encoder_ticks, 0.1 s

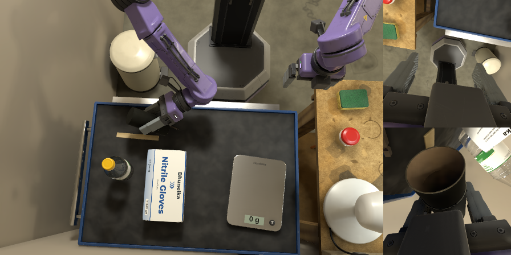R joints 119 27 40 98 14 119 127, 605 -337 72, 44 -84 -31, 79 21 57, 58. L joints 155 2 27 71 21 -106 59, 523 104 268, 0 0 -100, 0 -100 0, 94. Torso joints 756. Camera 836 -174 1080, -22 -1 -98, -5 100 0
3405,2353,2501,3159,2207,3405,3498,58,3810,2067,2361,2853,2284,845,2715,94,756

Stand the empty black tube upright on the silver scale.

3404,2401,2533,3176,2216,3372,3516,54,3810,2068,2360,2854,2283,846,2714,94,756
